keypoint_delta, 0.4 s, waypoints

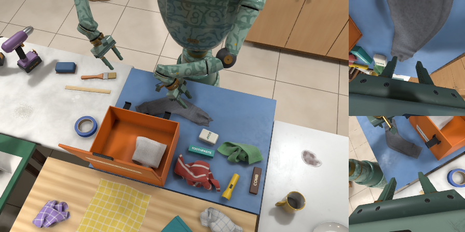R -304 1163 924, 47 82 -32, -57 0 -82, 59. L 36 1291 780, 52 82 -22, 38 1 93, 50. Base. Camera 1368, -2 88 48, 100 2 0

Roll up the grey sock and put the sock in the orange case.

R500500500 L517485485470516529499512521 B499500500
